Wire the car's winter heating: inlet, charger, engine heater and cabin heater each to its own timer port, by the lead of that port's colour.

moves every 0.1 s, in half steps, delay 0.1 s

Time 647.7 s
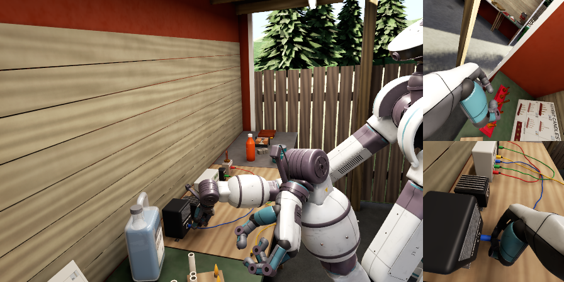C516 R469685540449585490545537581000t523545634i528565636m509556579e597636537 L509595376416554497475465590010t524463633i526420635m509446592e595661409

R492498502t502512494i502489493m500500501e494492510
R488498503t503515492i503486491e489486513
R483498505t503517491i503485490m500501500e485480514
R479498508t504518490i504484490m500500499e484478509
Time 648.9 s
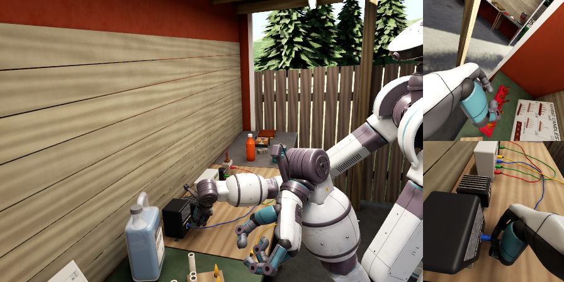C516 R467685540449585490545537581000t523546634i528565635m509556579e595633539 L509595376416554497475465590010t524463633i526420635m509446592e595661409

hold
R494498502t504516491
R498498501t503512493i502488493m500500499
R502498499t503509495i502491496
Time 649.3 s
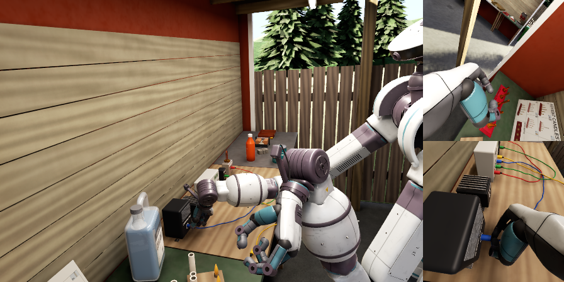C516 R467685540449585490545537581000t523546634i528565635m509556579e595633539 L509595376416554497475465590010t524463633i526420635m509446592e595661409

R504498499t501507496i500493496
Rt500506497i498494497
Rt501505497i500495497m500500501
R504500499t502504498i501496498m500500502
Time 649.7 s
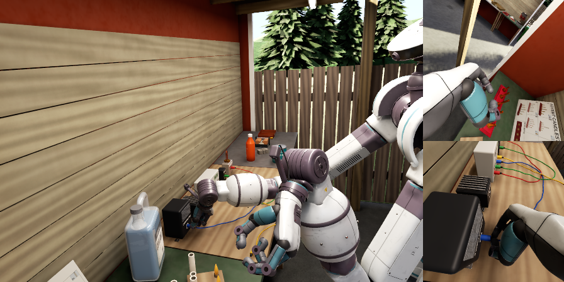C516 R467684540449585490545537581000t523545634i528565636m509556578e596634539 L508596377416554497475465590010t524463633i526420635m509446592e595661409

Rt501503498m500499504
Ri500497499m500499505
Rt501505497i501495498m500499505
R504496499m500500505
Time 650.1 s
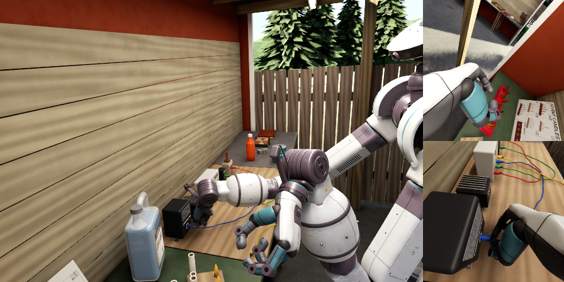C516 R467685540449585490545537581000t524544634i528565636m509555583e596634539 L508596377416554497475465590010t524463633i526420635m509446592e595661409

hold
R498496501t501506497i500495497
R492496502t501507497
R485496504i500494496
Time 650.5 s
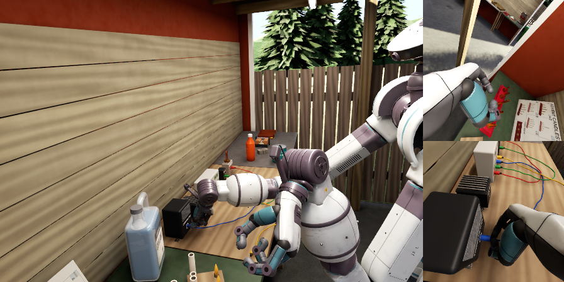C516 R467684540449586490545537581000t523544634i528565636m509555587e596634539 L509596376416554497475465590010t524463633i526420635m509446592e595661409

R481494505t502508496
R479494506i501493496m500500499
R479496506t502508496i501491496
R479500506t502508496i502490495
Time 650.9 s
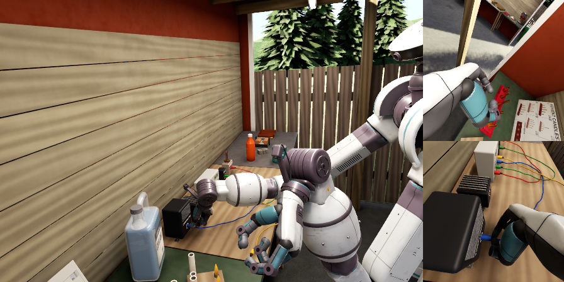C516 R467684540449586490546537581000t523546634i527567636m509555586e594633539 L509595376416554497475465590010t524463633i526420635m509446592e595661409

R479502508
R480502512t502509496i502489495m500500499
R481500514
R480498512t502510495i502488494m500500498
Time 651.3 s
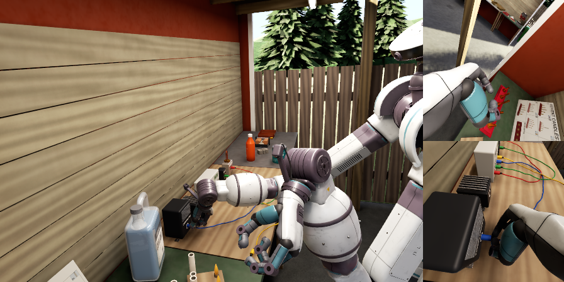C516 R467684540449585490545537581000t523546633i527567636m509555585e594633538 L509595376416553497475465590010t524463633i526420635m509446592e595661409

hold
R480498510t503511494i503487493
R483498507
R489498505
R493498504t503512493i503485492m500500498
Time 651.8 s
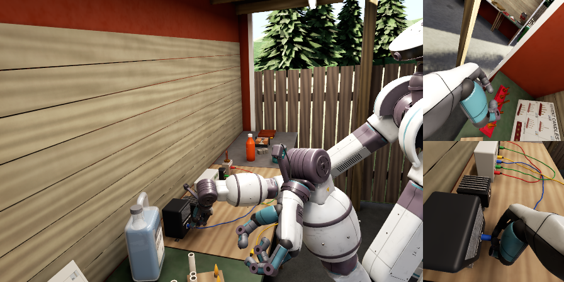C516 R467684540449585490546537581000t523547634i527567636m509555584e595633538 L509595376416554497475465590010t524463633i526420635m509446592e595661409

hold
Rt503514492i503485491
hold
Rt503515492i503484490m500501499
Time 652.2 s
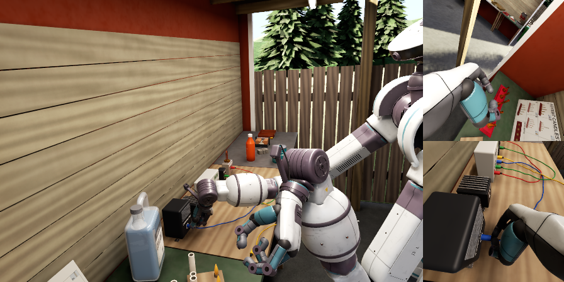C516 R467684540449585490545537581000t523546634i528567636m509555582e595633539 L509595376416554497475465590010t524463633i526420635m509446592e595661409

R493498504
R501498502t503516491i503483489m500500498
R506496498
R504496499
R498496501t503518490i503482488m500501499
